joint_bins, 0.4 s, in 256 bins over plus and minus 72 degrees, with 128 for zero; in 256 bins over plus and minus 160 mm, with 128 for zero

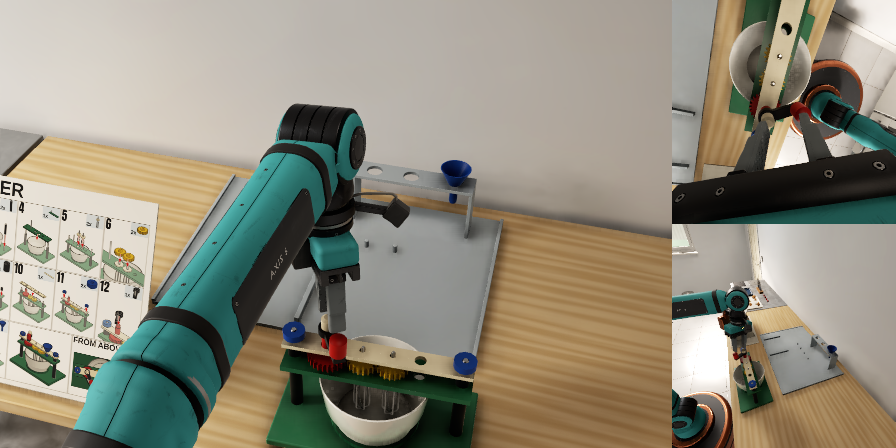R joints 1 -14 102 -7 101 -127, 472 -31 1074, -16 -11 -98, -80 -57 19, 38. Base. Camera -219 -282 1801, 74 26 -62, 33 -94 0

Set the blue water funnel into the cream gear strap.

128 131 124 127 129 127 153 128 128 128
